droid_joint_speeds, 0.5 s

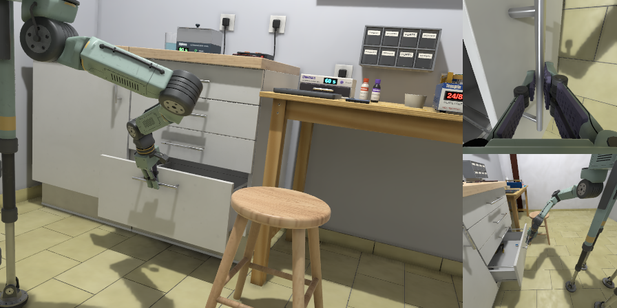R joints 30 78 -125 123 32 -58 -19, 572 260 186, 32 31 -90, -63 -63 -45, 11. Torso joints 414. Camera 287 -1153 604, 37 91 -19, 93 -36 10

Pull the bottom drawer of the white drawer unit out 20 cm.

[0.05, 0.00, -0.04, 0.07, -0.03, -0.02, 0.02, 0.73, 0.000]
